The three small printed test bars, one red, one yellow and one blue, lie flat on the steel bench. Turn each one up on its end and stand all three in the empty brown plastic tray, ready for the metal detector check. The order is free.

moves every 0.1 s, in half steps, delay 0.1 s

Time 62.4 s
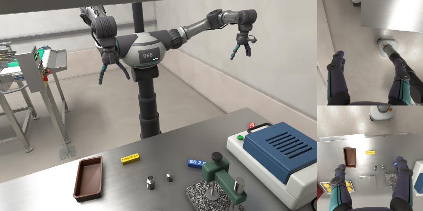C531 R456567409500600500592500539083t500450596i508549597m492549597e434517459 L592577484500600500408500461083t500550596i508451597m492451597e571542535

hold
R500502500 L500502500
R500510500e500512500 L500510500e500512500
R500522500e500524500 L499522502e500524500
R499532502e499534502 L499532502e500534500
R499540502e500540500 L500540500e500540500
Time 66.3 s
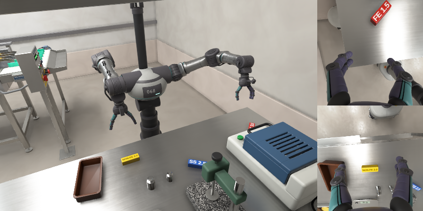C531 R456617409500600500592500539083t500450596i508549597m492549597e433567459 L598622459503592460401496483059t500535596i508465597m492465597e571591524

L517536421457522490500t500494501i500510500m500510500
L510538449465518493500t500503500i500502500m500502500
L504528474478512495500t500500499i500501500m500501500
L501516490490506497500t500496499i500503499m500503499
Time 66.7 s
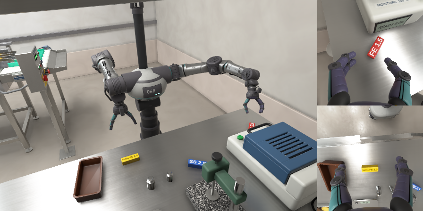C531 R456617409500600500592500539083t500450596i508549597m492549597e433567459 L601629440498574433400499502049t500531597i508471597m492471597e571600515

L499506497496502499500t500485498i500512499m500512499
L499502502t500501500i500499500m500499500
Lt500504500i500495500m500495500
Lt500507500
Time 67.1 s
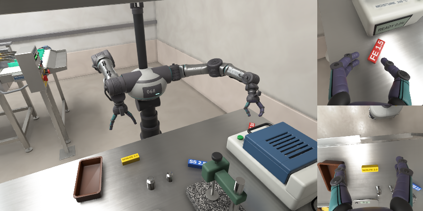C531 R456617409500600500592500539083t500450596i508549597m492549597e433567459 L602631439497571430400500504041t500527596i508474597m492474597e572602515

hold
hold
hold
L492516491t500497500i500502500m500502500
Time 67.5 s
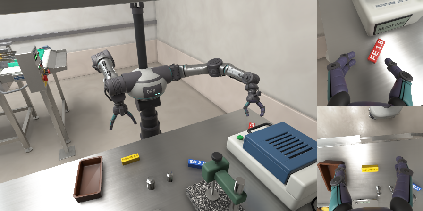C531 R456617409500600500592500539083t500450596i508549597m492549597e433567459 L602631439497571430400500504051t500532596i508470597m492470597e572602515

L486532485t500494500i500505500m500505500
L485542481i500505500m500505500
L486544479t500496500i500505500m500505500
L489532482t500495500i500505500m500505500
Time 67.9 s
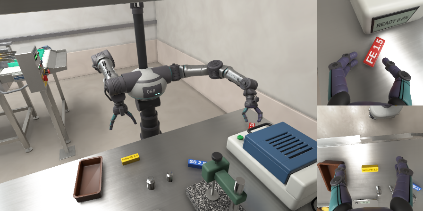C531 R456617409500600500592500539083t500450596i508549597m492549597e433567459 L599639435497571430400500504042t500527596i508474597m492474597e572604514

L495518490t500495500i500505500m500505500
L499508497t500495500i500505500m500505500
Lt500495500i500505500m500505500
L500500500t500495500i500505500m500505500
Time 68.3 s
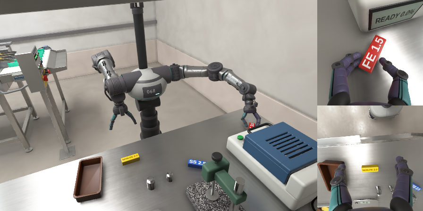C531 R456617409500600500592500539083t500450596i508549597m492549597e433567459 L598642433497571430400500504031t500521596i508479597m492479597e571606511

Lt500495500i500505500m500505500
Lt500500501i500505500m500502500
Lt500501500i500505500m500499500
Li500505500
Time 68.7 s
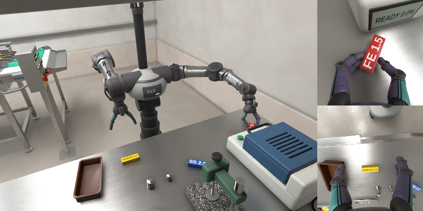C531 R456617409500600500592500539083t500450596i508549597m492549597e433567459 L598642433497571430400500504025t500519597i508485597m492481597e571606511

Li500503500
Lt500492498i500503499m500505499
Lt500486496i500506498m500509498
Lt500484494i500510496m500512497
Lt500486495i500511496
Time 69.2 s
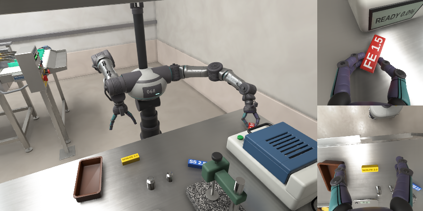C531 R456617409500600500592500539083t500450596i508549597m492549597e433567459 L598642433497571430400500504021t500517596i508486597m492483597e571606511

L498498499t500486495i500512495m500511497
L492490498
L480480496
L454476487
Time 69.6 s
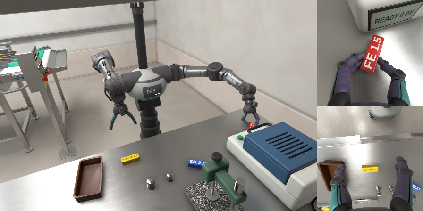C531 R456617409500600500592500539083t500450596i508549597m492549597e433567459 L597642433497571430400500504020t500517596i508487597m492483597e571606511

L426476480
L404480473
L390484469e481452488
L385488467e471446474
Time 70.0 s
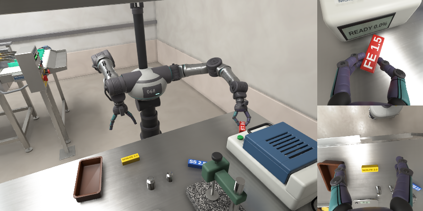C531 R456617409500600500592500539083t500450596i508549597m492549597e433567459 L582637429497571430400500504020t500517596i508487596m492483596e570599512

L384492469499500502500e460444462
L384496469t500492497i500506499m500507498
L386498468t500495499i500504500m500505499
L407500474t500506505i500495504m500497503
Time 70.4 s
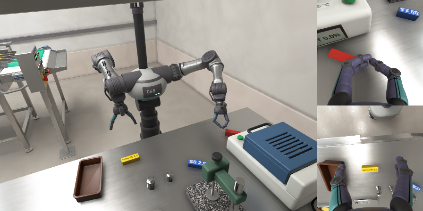C531 R456617409500600500592500539083t500450596i508549597m492549597e433567459 L557635422497571429400500505000t500503591i508497593m492493594e561587505

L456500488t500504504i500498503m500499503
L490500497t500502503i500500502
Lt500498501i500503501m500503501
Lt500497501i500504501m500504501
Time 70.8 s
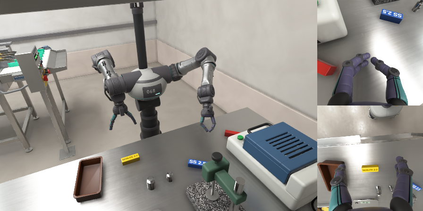C531 R456617409500600500592500539083t500450596i508549597m492549597e433567459 L545635418497571429400500504001t500506595i508495596m492493596e554582499

Lt500499500i500499500m500501500
L500496500500492500500t500506500i500493500m500495500
L502490501502480501500t500510500i500489500m500491500
L511482506504458501500t500512500i500488500m500488500
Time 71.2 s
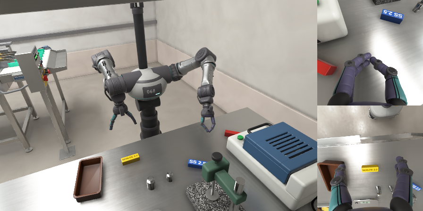C531 R456617409500600500592500539083t500450596i508549597m492549597e433567459 L545635418498571429400500502000t500506596i508495597m492494597e553581498

L524476510504436501500t500512500i500488500m500488500
L538474512503424503500t500512500i500488500m500488500
L548480513505418504500t500509500i500490500m500491500
L552492515505418504500t500506500m500494500
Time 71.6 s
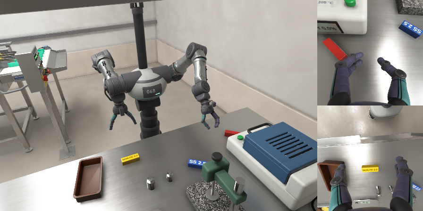C531 R456617409500600500592500539083t500450596i508549597m492549597e433567459 L550630420526573437408499460028t500520596i508481597m492481597e540573496

L549500512505418504500
L537508508506428502500e473530460
L526514504504442501500e477536461
L515512500502460501500
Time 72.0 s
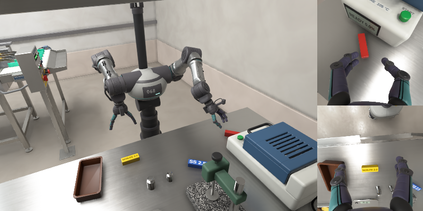C531 R456617409500600500592500539083t500450596i508549597m492549597e433567459 L561630423555576465447499415039t500526596i508475597m492475597e533576489

L506508500502478501500
L502504501
L502502501500498500500
hold
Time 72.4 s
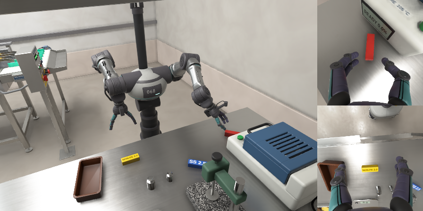C531 R456617409500600500592500539083t500450596i508549597m492549597e433567459 L563632423560577478465500406040t500526596i508475597m492475597e531581485

hold
hold
L507514498
L514530496t500498500i500502500m500502500
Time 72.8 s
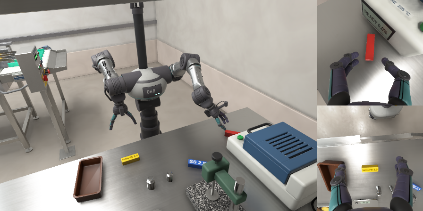C531 R456617409500600500592500539083t500450596i508549597m492549597e433567459 L564633423560577477465500406040t500526596i508475597m492475597e531581485

L519540494t500495500i500505500m500505500
L519540494i500505500
L514530494t500495500i500505500m500505500
L508518496t500495500i500505500m500506500
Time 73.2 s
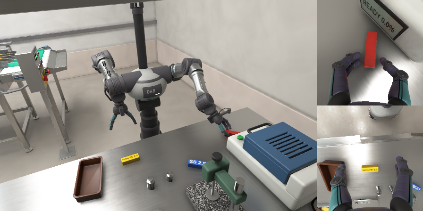C531 R456617409500600500592500539083t500450596i508549597m492549597e433567459 L568642421560577478465500406030t500521596i508480597m492480597e534588482

L504508499t500495500i500505500m500506500
Lt500495500i500505500m500506500
Lt500495500i500505500m500506500
Lt500495500i500505500m500506500
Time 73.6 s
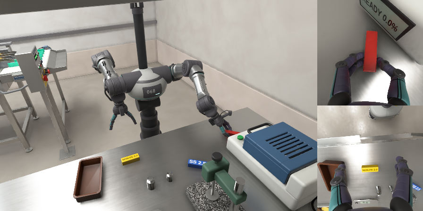C531 R456617409500600500592500539083t500450596i508549597m492549597e433567459 L569643421560577477465500406020t500516596i508485597m492485597e534589482

Lt500499500i500506500m500501500
Lt500497499i500502499m500503499
Lt500491497i500506498m500508497
Lt500486494i500509496m500511496
L498498499t500484493i500511496m500512495
L492490499m500512495
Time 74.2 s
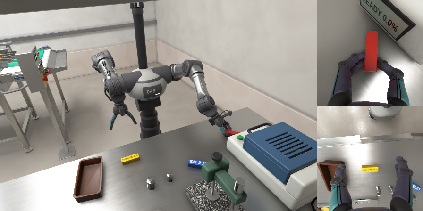C531 R456617409500600500592500539083t500450596i508549597m492549597e433567459 L569643421560577477465500406016t500514596i508487597m492487597e534589482

L480480496500502500500i500511496
L451474488500510500500
L421472483500518500500
L399476480500528500500
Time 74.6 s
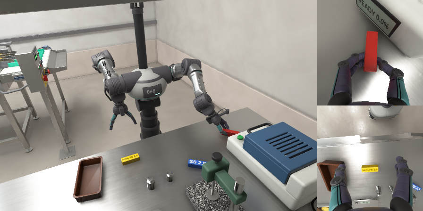C531 R456617409500600500592500539083t500450596i508549597m492549597e433567459 L561639419559577475460500408015t500514596i508487597m492488597e529585482

L385484478500536500500e449476502
L378492475500540500500e446484499
L376496473500540500500e457496497
L378500473499542502500e477508493
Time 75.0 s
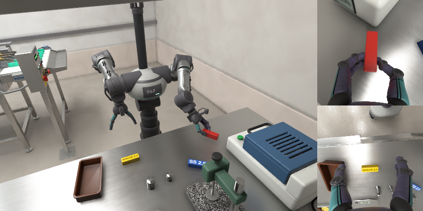C531 R456617409500600500592500539083t500450596i508549597m492549597e433567459 L539636415552576462440501420015t500514596i508487597m492488597e521582482

L380506474499542502500e490522486
L386510476500540500500e489532482
L396512477500540500500e483534482
L420516482500534500500e486532485
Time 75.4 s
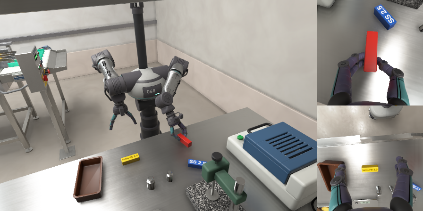C531 R456617409500600500592500539083t500450596i508549597m492549597e433567459 L509637408535577446416500446015t500514596i508487597m492488597e516588479

L445520488500526500500e493528489
L470518495499516502500e501520492
L488516498499508502500e506514496
L498512499500504500500
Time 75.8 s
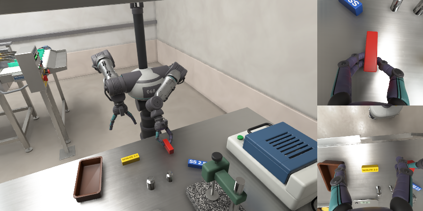C531 R456617409500600500592500539083t500450596i508549597m492549597e433567459 L498641406525577441408500461015t500514596i508487597m492488597e515593477

L500508500
hold
hold
hold
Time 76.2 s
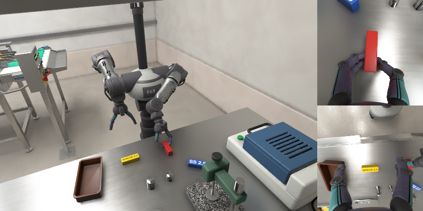C531 R456617409500600500592500539083t500450596i508549597m492549597e433567459 L498643406524577441408500462015t500514596i508487597m492488597e515593476

Lt500493497i500506498m500506498
L500498500t500499500i500501500m500501500
Lt500501500i500499500m500499500
hold
Lt500500499i500499500m500499500
Lt500501500i500499500m500499500
Lt500505500i500495500m500495500
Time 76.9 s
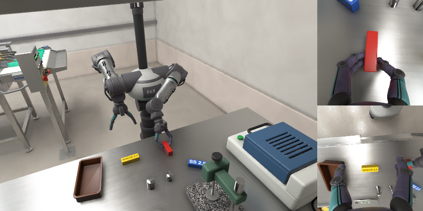C531 R456617409500600500592500539083t500450596i508549597m492549597e433567459 L498643406525577441408500462020t500516596i508485597m492486597e515593476

Lt500508500i500492500m500492500
Lt500509500i500490500m500490500
R504500501498500499500t500503500i500497500m500497500 L499492502t500506500m500493499
R512500502496500499500t500506500i500494500m500494500 L501480503
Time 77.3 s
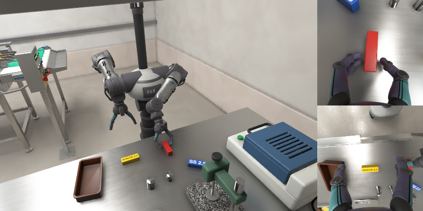C531 R456617409500600500592500539083t500450596i508549597m492549597e433567459 L498643406525577441408500462036t500524596i508477597m492478597e515593476

R525500502492500498500t500509500i500491500m500491500 L510462503
R541502503489500494500t500510500i500490500m500490500 L523440505500498500500m500499500
R558504504485500493500t500510500i500489500m500489500 L543424510500494500500
R570508506482500492500t500508500i500489500m500489500 L568420518500486500500
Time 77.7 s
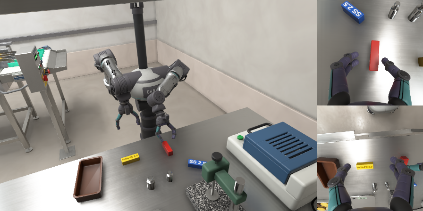C531 R463617409503600494592500539065t500461596i508538597m492538597e436566460 L502632407525577441408500461040t500526596i508475597m492475597e517589478

R576512506482500492500t500506500i500489500m500489500 L587426522500480500500
R577514504482500492500t500505500i500496500m500496500 L600438524500474500500
R575518503482500492500t500506500i500496500m500496500 L603452525500470500500
R573524502483500493500t500501500 L601464524500470500500
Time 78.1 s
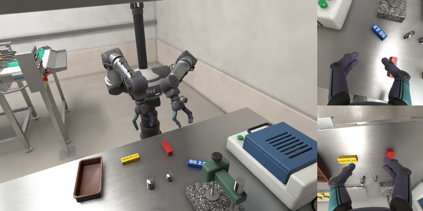C531 R482621410509597478592500539047t500470597i508528597m492528597e446566463 L525616412536577447417500444040t500526596i508475597m492475597e530579486

R567530501483500493500t500506499i500490498m500490498 L589474523500474500500
R559536498482500492500t500499500i500499500m500499500 L570484516501478498500
R545538498483500493500t500502500i500501500m500501500 L547490511501482498500
R527536496487500494500t500502500 L525494506500490500500
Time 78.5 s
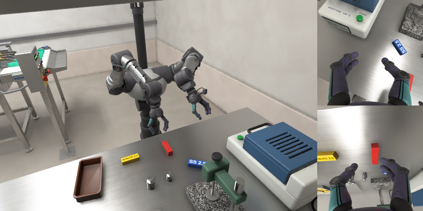C531 R494627410514593467592500539040t500472596i508523597m492523597e453569464 L540613416544577454427500431040t500526596i508475597m492475597e535578489

R514526496491500495500 L511496504500496500500
R505516497494500498500
R500506500496500499500
R500502500
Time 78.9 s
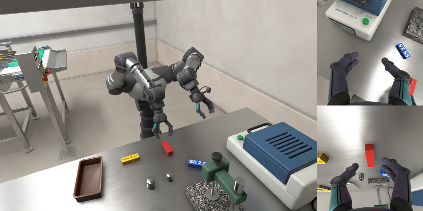C531 R497633409516591461592500539039t500474596i508525597m492525597e457571464 L542612416546577455430500429040t500526596i508475597m492475597e536578489

hold
hold
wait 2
R501514498
R502530492500502500500t500502500i500498500m500498500
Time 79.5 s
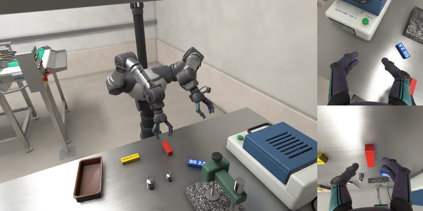C531 R497633408517591461592500539039t500474596i508525597m492525597e457571464 L542612416546577455430500429040t500526596i508475597m492475597e536578489

R505538491500504500500t500505500i500495500m500495500
R505538491t500505500
R502530492t500505500i500495500m500495500
R501518496t500505500i500495500m500495500
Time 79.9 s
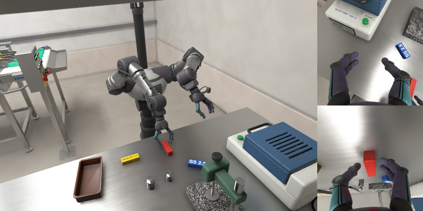C531 R498642406516591461593500537030t500479596i508521597m492521597e461576461 L542612416546577455430500429040t500526596i508475597m492475597e536578489

R501508498t500505500i500495500m500495500
Rt500506500i500495500m500495500
Rt500506500i500495500m500495500
Rt500506500i500495500m500495500
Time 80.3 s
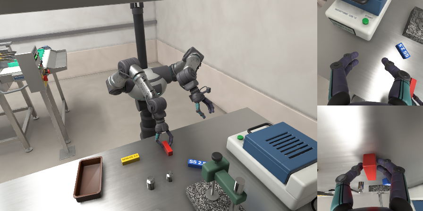C531 R498643406516591461593500537019t500485596i508516597m492516597e461576461 L542612416546577455430500429040t500526596i508475597m492475597e536578489

Rt500501500i500497500m500497500
Rt500506497i500496498m500496498
Rt500512495i500492497m500492497
Rt500516493i500489496m500489496
R500498500
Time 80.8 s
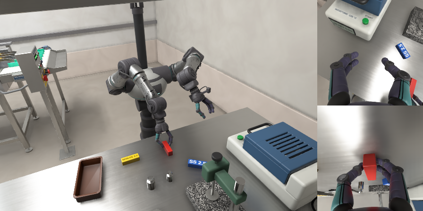C531 R498643406516591461593500537016t500487596i508514597m492514597e461576461 L542612416546577455430500429040t500526596i508475597m492475597e536578489

R498488499t500514494
R494476498499498502500
R484460491500488513500
R472446483500476527500
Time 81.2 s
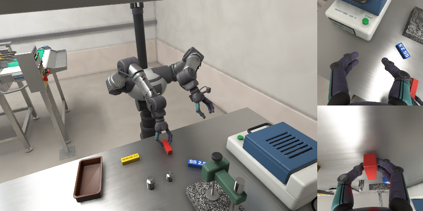C531 R497640406516591461593501538015t500487596i508514597m492514597e460575461 L542612416546577455430500429040t500526596i508475597m492475597e536578489

R455442469497462541500
R440446459497450554500
R429454452497444560500
R426462451499442563500
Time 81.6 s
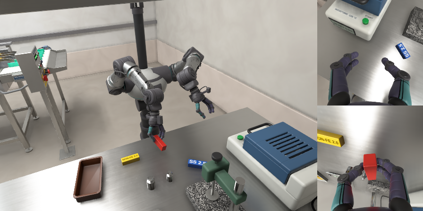C531 R486627398496592462570530565015t500487596i508514597m492514597e455575457 L542612416546577455430500429040t500526596i508475597m492475597e536578489

R424470450498440565500
R424474448496440564500
R425480446497442562500
R423484446497442562500
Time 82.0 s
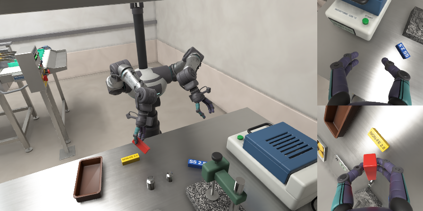C531 R470622388474585454522551583015t500487596i508514597m492514597e452577454 L542612416546577455430500429040t500526596i508475597m492475597e536578489

R421488445499440563500
R423490446498440565500
R424496444496442564500
R424500444497442562500
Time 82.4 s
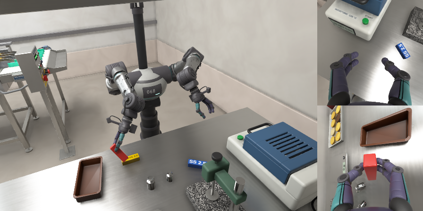C531 R451619374461566436453546576015t500487596i508514597m492514597e446578451 L542612416546577455430500429040t500526596i508475597m492475597e536578489

R430504444497442560500
R438510446498444558500
R453514457498452552500
R469514467499462542500
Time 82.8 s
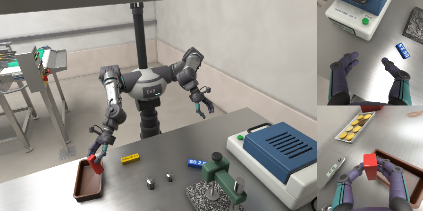C531 R438620363465550421415519549015t500487596i508514597m492514597e441580448 L542612416546577455430500429040t500526596i508475597m492475597e536578489

R483510480498476525500
R495506490498488512500
hold
R500500500
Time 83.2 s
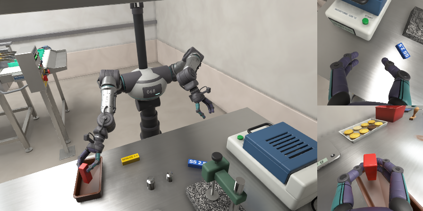C531 R433622358472542414405499530015t500487596i508514597m492514597e441583446 L542612416546577455430500429040t500526596i508475597m492475597e536578489

hold
R499498502500500500500
hold
hold
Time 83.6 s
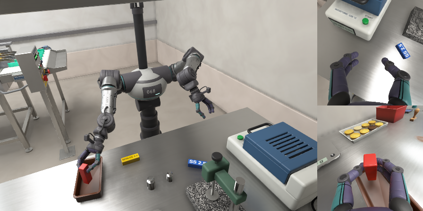C531 R433622358472542414405499530015t500487596i508514597m492514597e441583446 L542612416546577455430500429040t500526596i508475597m492475597e536578489

R500500500
hold
R500502500
R499512496
R499524491
R499534489
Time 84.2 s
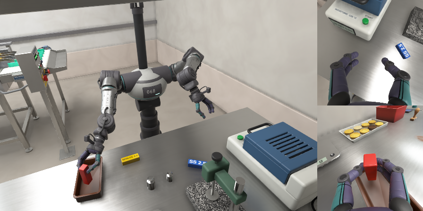C531 R433623357472542414405499531015t500487596i508514597m492514597e442584446 L542612416546577455430500429040t500526596i508475597m492475597e536578489

R501536492
R501530496
R500520500
R500510500
